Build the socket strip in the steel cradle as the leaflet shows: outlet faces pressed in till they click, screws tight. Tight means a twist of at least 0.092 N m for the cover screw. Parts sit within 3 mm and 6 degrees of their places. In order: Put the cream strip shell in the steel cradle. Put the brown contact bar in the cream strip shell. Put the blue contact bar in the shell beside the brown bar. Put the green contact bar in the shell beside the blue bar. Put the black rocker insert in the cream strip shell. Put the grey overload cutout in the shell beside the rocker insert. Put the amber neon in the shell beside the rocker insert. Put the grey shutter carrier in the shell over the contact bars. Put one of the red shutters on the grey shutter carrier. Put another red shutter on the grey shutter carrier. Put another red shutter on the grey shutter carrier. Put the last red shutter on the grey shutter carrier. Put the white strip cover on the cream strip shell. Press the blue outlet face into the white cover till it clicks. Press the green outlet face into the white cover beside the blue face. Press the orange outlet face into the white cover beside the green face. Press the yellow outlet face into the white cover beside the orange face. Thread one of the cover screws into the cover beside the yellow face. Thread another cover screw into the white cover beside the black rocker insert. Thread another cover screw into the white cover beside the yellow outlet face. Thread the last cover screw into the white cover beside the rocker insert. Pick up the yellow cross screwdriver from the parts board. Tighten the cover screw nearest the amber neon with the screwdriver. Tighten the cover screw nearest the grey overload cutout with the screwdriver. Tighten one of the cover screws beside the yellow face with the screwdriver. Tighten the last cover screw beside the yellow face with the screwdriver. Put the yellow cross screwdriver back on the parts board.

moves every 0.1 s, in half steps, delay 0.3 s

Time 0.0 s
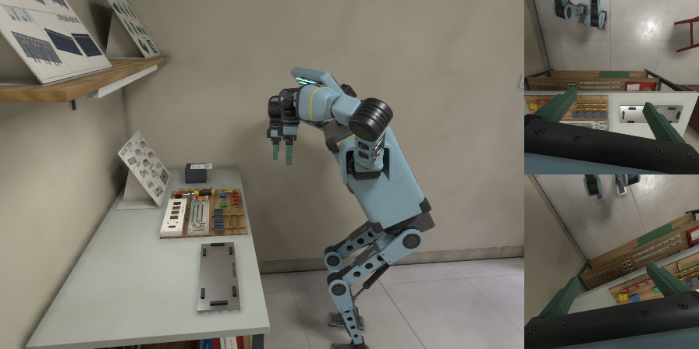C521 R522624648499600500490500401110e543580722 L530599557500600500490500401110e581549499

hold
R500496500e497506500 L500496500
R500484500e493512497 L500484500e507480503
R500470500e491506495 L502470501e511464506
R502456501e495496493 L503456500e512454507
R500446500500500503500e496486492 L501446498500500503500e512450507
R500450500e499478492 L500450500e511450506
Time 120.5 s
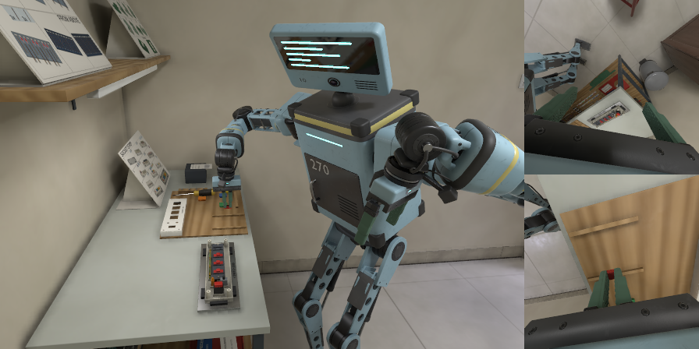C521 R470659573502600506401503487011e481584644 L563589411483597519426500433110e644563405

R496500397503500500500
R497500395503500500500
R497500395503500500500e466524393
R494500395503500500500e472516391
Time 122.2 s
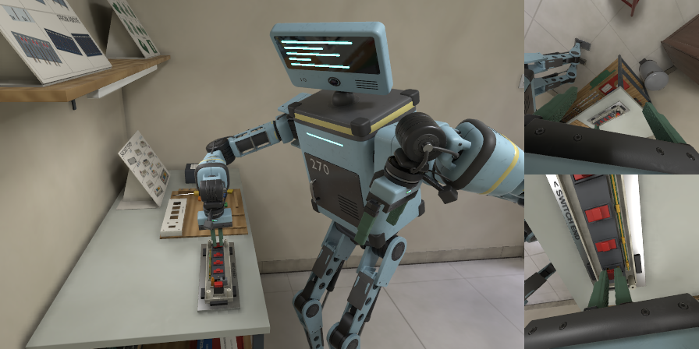C521 R468665516505599512401506487011e464602587 L563589411483597519426500433110e644563405

R495504493
R495506496488500506500
R500506500477498510500
R502504504481498508500
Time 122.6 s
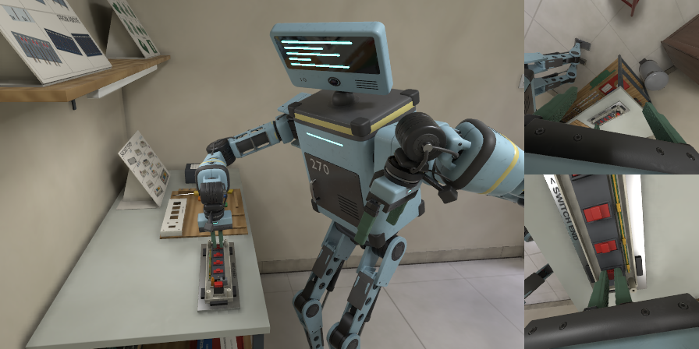C521 R467667516505599512401506486011e464603586 L563589411483597519426500433110e644563405

R502504504
R502504501
R502504501500500500500
hold
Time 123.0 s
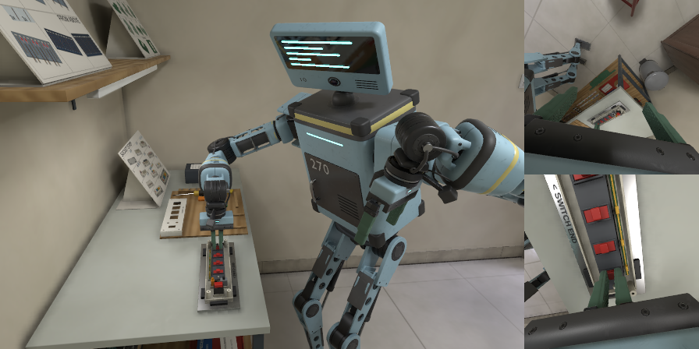C521 R467667516499600500401499485011e465603593 L563589411483597519426500433110e644563405

hold
R500500500
hold
hold
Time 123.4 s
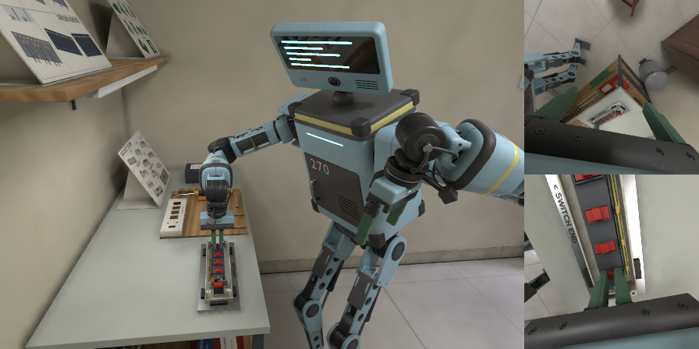C521 R467667516499600499401499485011e465603593 L563589411483597519426500433110e644563405

hold
R500500500500500500510
R500500500500500500506
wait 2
R500494500
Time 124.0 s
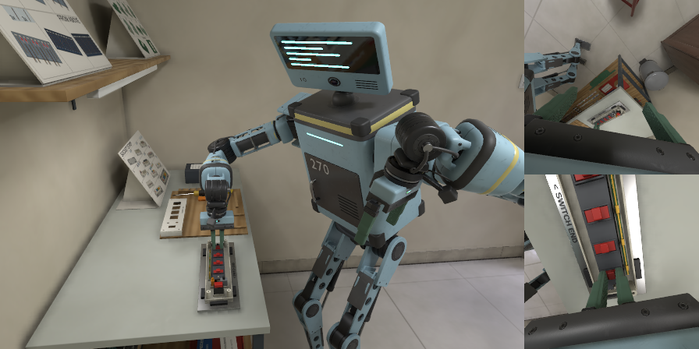C521 R467667516499600500401499485017e465603593 L563589411483597519426500433110e644563405

R500478500
R497458503
R494436508
R480434522500500500540
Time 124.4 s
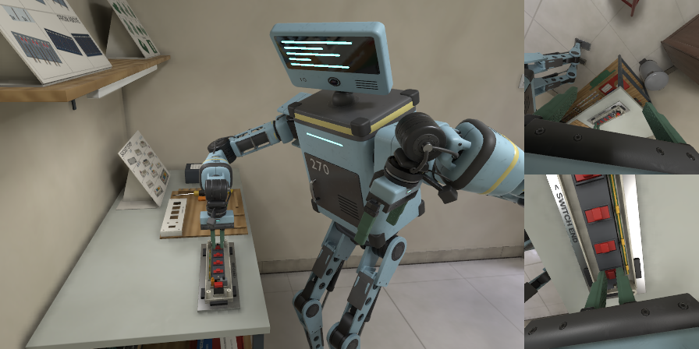C521 R467665516499600500401499485017e464603593 L563589411483597519426500433110e644563405

R458460549500502500540
R441486570501502498540
R433496577500500500540
R433500577500500500534
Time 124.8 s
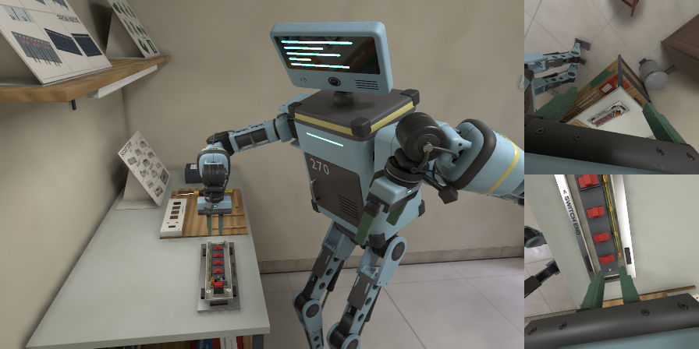C521 R462653521499600499401499486039e463596600 L563589410483597519426500433110e644563405

R433502577
R433500577
R433500577
R434500575
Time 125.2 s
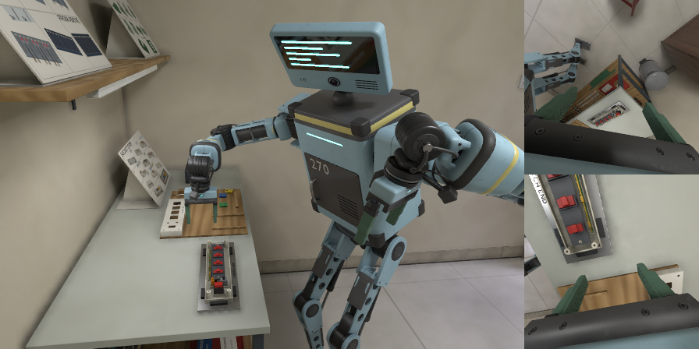C521 R447653539499600499401499486088e465592614 L563589411483597519426500433110e644563405

R436498577
R434498575
R434500575500502500500
R435504574e508484519
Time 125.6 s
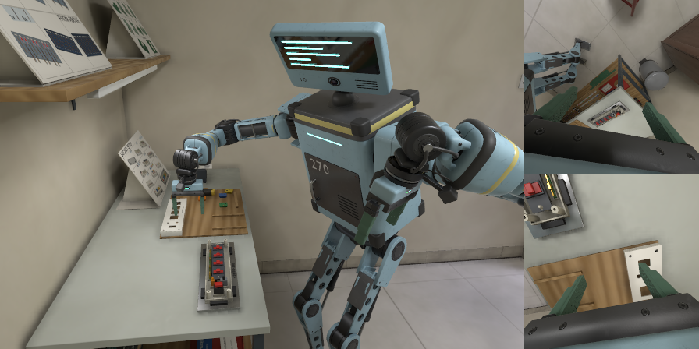C521 R432653556499600500401499486088e469589624 L563589411483597519426500433110e644563405

R440508568
R453514555
R476526530500500500500
R491528508
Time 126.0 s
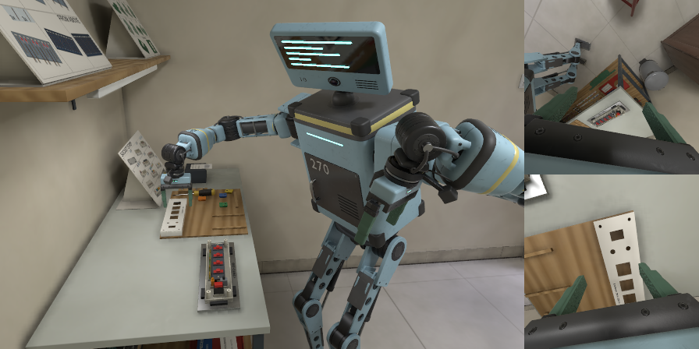C521 R418653572499600499401499487088e470586628 L563589411483597519426500433110e644563405

R498516499
R501504498
hold
hold
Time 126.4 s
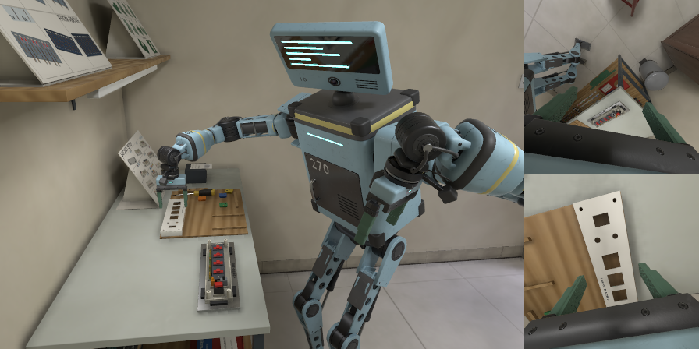C521 R415658576500600499401500487088e471588628 L563589411483597519426500433110e644563405

R500518500
R500536500
R500550500
R499554502499500502500
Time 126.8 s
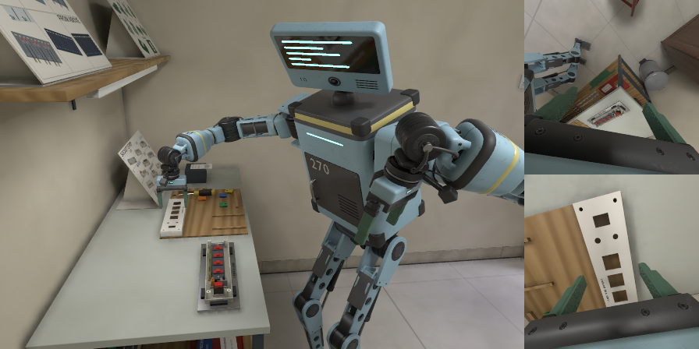C521 R415660576499600499401499487088e471588628 L563589411483597519426500433110e644563405

R500546500
R500532500
R500516500
hold
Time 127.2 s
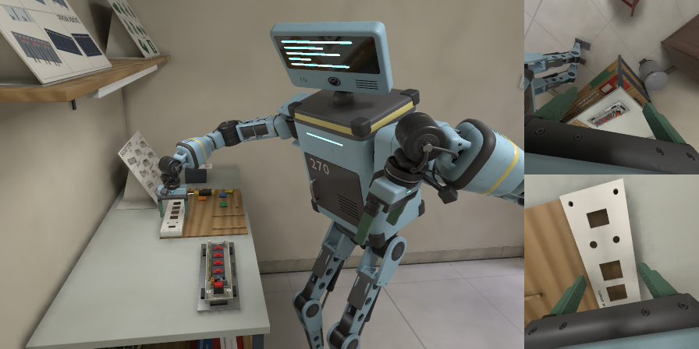C521 R415671576499600499401499487088e471593626 L563589411483597519426500433110e644563405

hold
R500500500500500500460
R500500500500502500460
R500500500500502500460
R500500500500500500490
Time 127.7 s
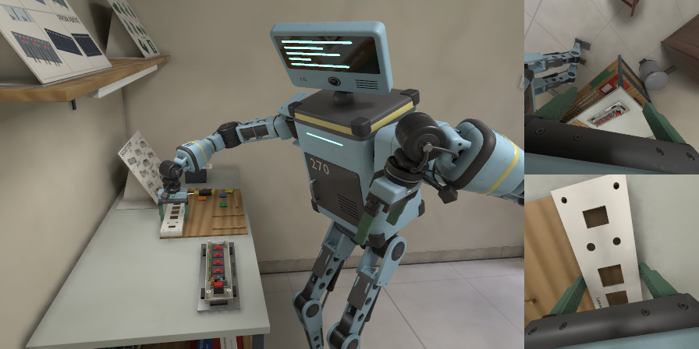C521 R415673576499600499401499487087e471593625 L563589411483597519426500433110e644563405

R500500500500500500490
R500500500500500500490
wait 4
R500480500
R500456500
R501430498
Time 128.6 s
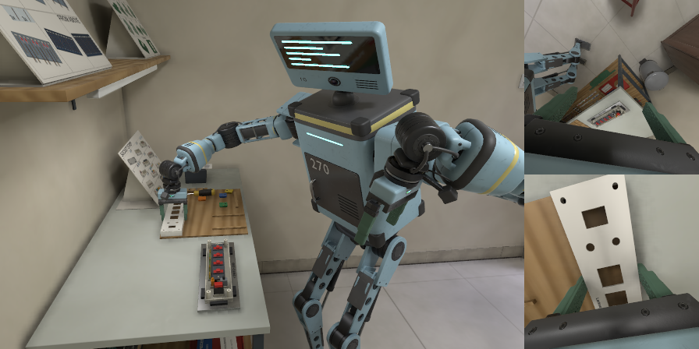C521 R415673576499600499401499488080e471594625 L563589411483597519426500433110e644563405

R505416494
R519422469
R537442445
R550470428
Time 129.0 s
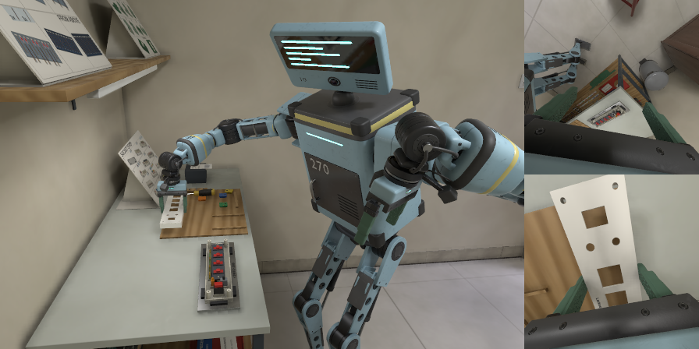C521 R415659575499600499401498488080e471588629 L563589411483597519426500433110e644563405

R556488417
R559498414e482506465
R559500414
R560502415
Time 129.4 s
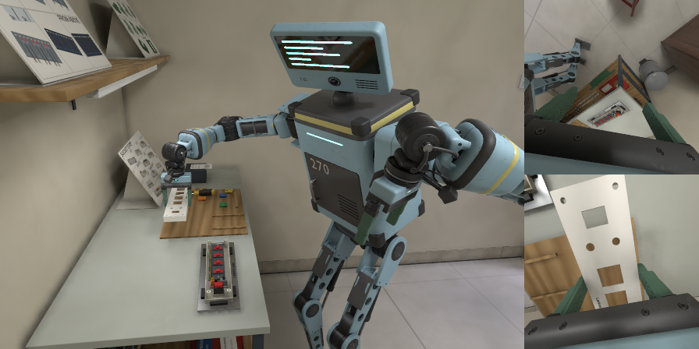C521 R426651560499600499401499488080e469588625 L563589411483597519426500433110e644563405

R560500415
R559500414
R559500414500498500500
R559500414
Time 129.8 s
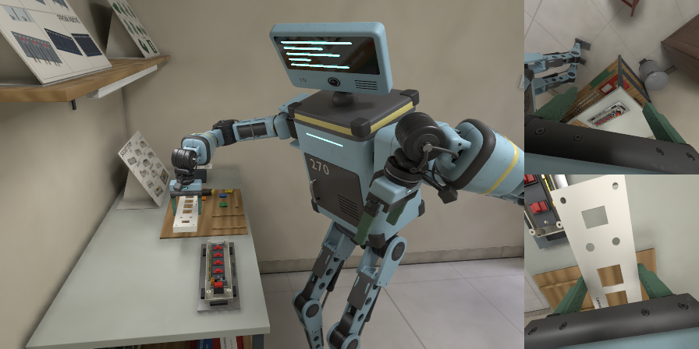C521 R439651541499600499401499488080e465591615 L563589411483597519426500433110e644563405

R559500414
R559500414
R559500414
R559500414e501506416
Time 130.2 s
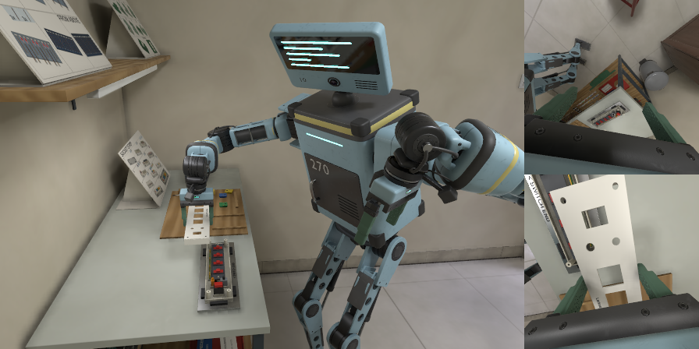C521 R452651522499600499401499487080e462595600 L563589411483597519426500433110e644563405

R560500415
R559500414
R557506420
R542516439
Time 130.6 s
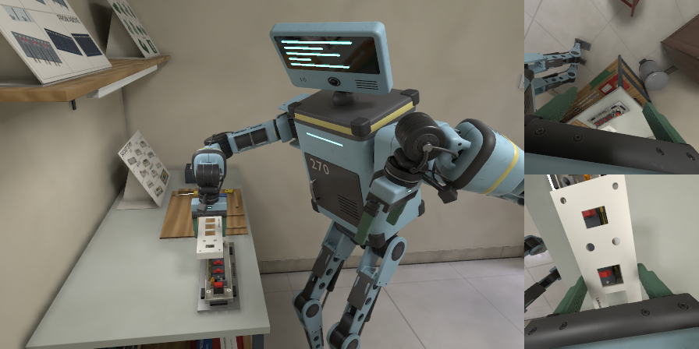C521 R466651503499600499401499487080e462597581 L563589411483597519426500433110e644563405

R527532460
R515538481
R505534494
R501522498
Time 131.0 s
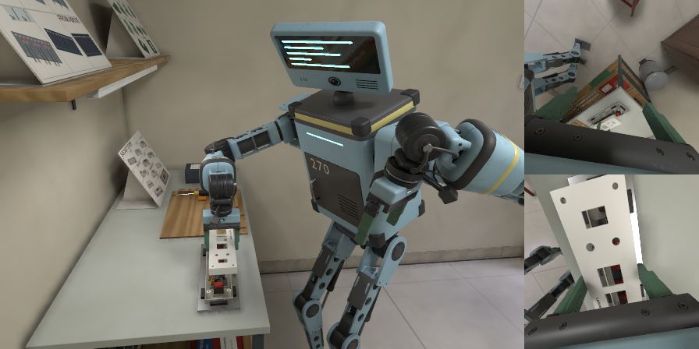C521 R476655489499600499401499487080e466600567 L563589410483597519426500433110e644563405

hold
hold
hold
R488502490
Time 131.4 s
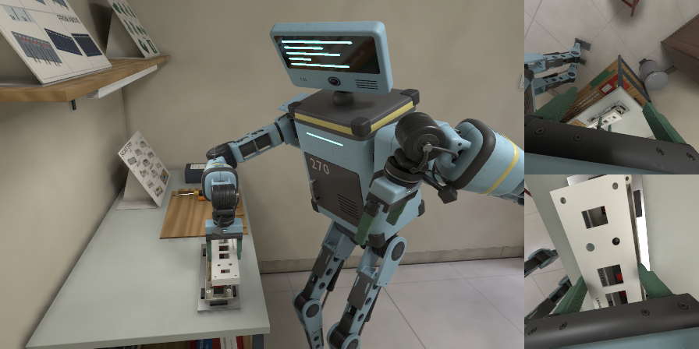C521 R476660488499600499401499487080e467602566 L563589411483597519426500433110e644563405

R478506480501500498500
R479510478
R485514483
R493512492
R498506499
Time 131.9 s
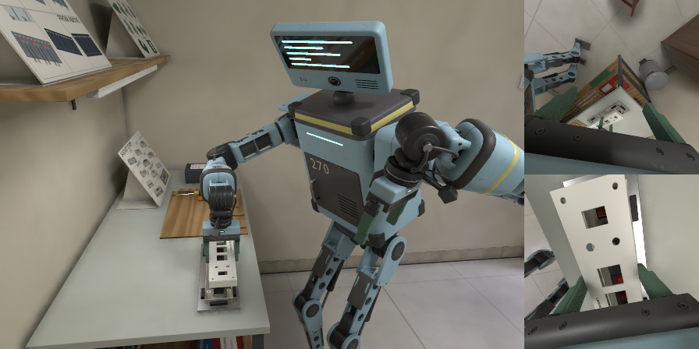C521 R473661485500600499401500487080e468602562 L563589411483597519426500433110e644563405

R500508500
R500514500
R500518500
R500518500
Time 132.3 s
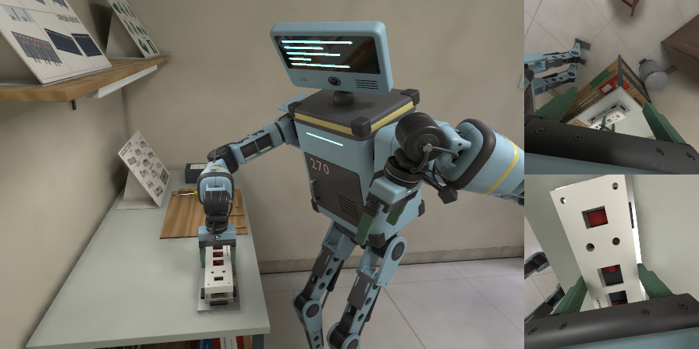C521 R472663483500600499401500487080e469603561 L563589411483597519426500433110e644563405

R500516500
R500512503
R500508503
hold
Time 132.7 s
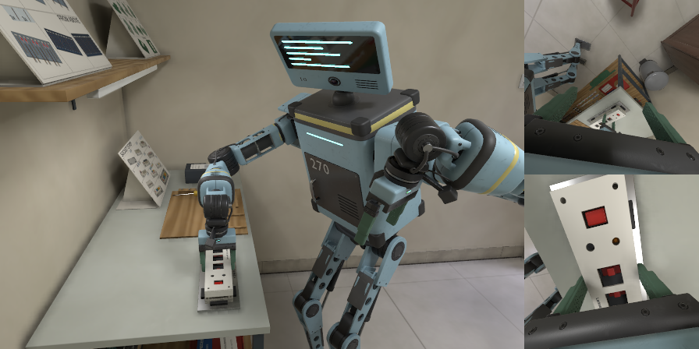C521 R472667483500600499401500487080e470605561 L563589411483597519426500433110e644563405

hold
R500502500501500498510
R500502500501500498506
hold
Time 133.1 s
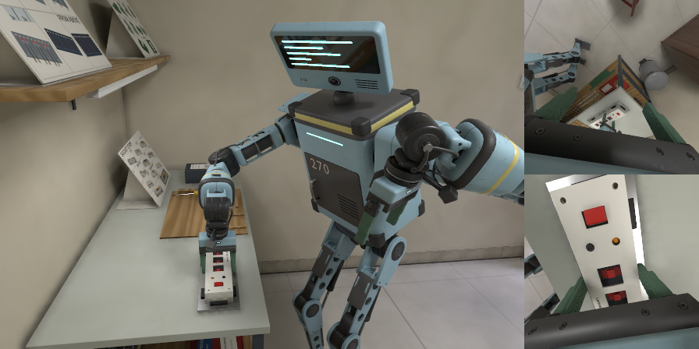C521 R472668484499600499401499487080e470605562 L563589411483597519426500433110e644563405

hold
R500488500
R500472500
R497460513
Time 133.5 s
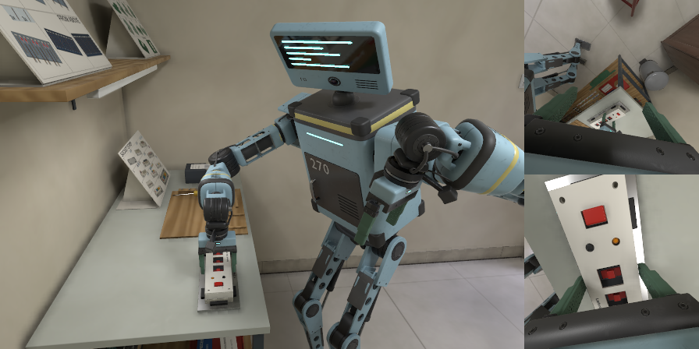C521 R472669484500600499401500487086e470605561 L563589411483597519426500433110e644563405

R496456537
R494466565500500500460
R494486587
R493500602
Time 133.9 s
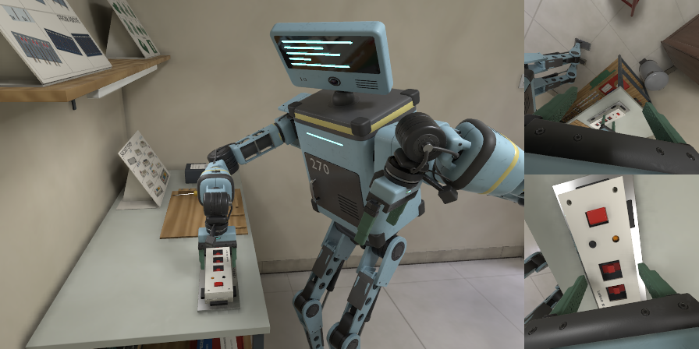C521 R471662486500600499401500487086e467602565 L563589410483597519426500433110e644563405

R491502603
R491502603
R493502602
R491502601
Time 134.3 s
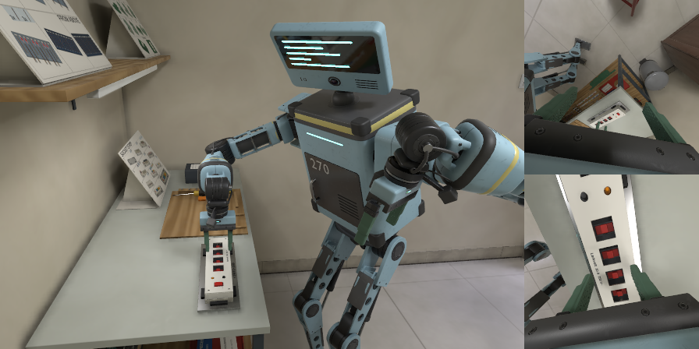C521 R470659506500600499401500487047e463601587 L563589411483597519426500433110e644563405

R491502603
R491502603
R493502602
R491502601
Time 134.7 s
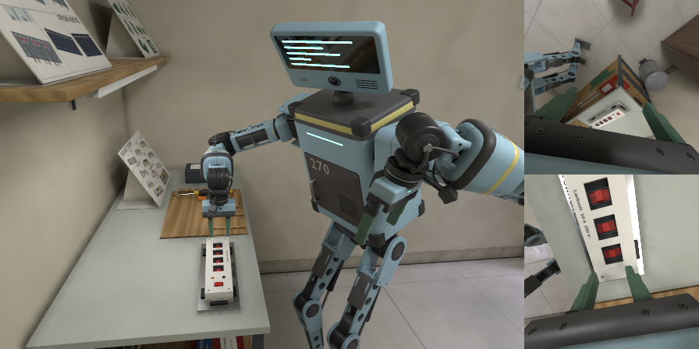C521 R468660528500600499401500487046e466598609 L563589411483597519426500433110e644563405

R493502602
R493502602
R493502602
R491500601
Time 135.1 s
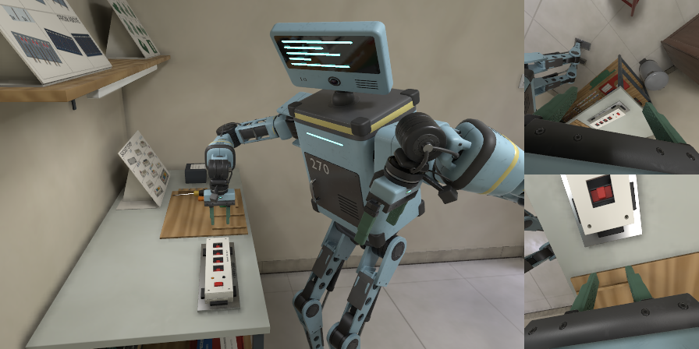C521 R466660551500600499401500487046e473591631 L563589411483597519426500433110e644563405

R493500602
R493502602
R493502602
R491502603
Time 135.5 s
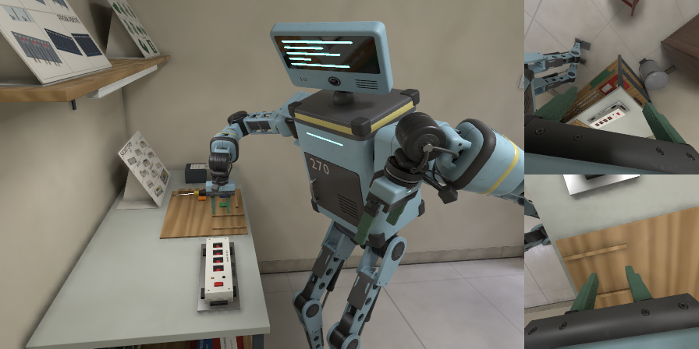C521 R464660574500600499401500487046e485581648 L563589411483597519426500433110e644563405

R490500602
R493500602e556460532
R493502602
R491502601
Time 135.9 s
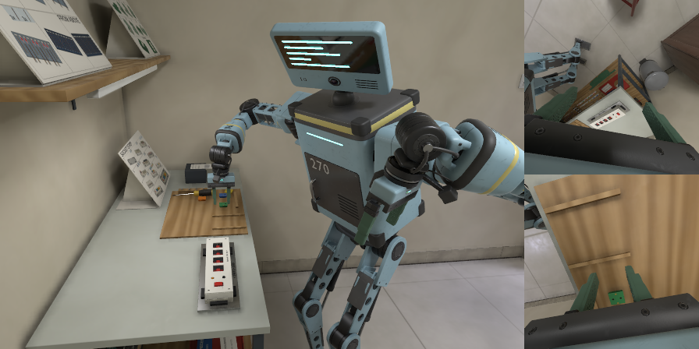C521 R462661597500600499401500487046e498569658 L563589411483597519426500433110e644563405

R493500602
R492500599
R493502592
R494502577
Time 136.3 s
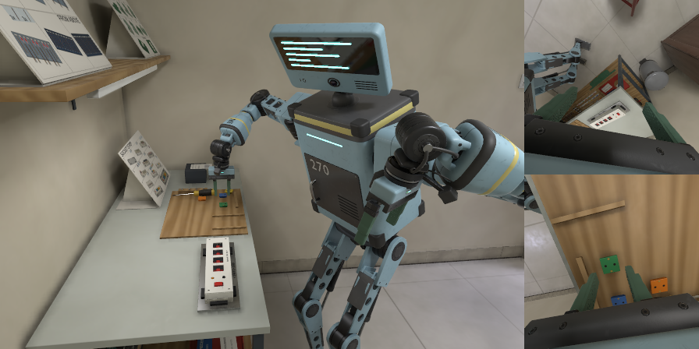C521 R460661620500600499401500487046e509561663 L563589411483597519426500433110e644563405

R495500555e518496507
R496500530
R498500512
hold
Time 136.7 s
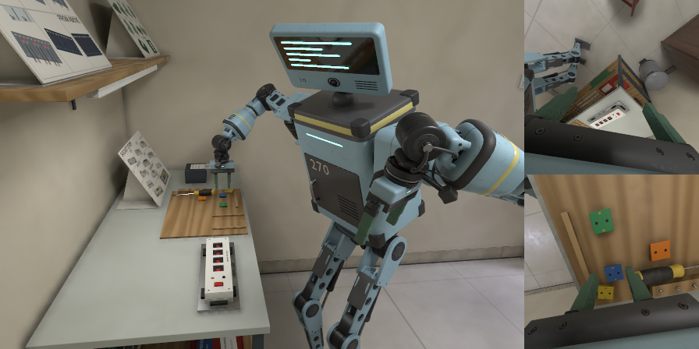C521 R459662639500600499401500487046e514558665 L563589411483597519426500433110e644563405

hold
R500514500499502502500
R500530500
R498542499
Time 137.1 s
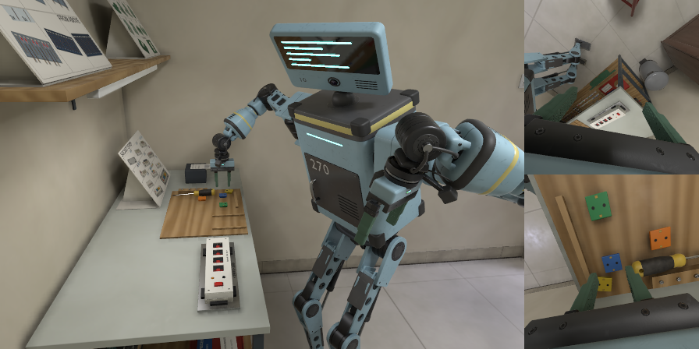C521 R458662641500600499401500487046e514558665 L563589411483597519426500433110e644563405

R498546499
R500538500
R500526500
R500514500
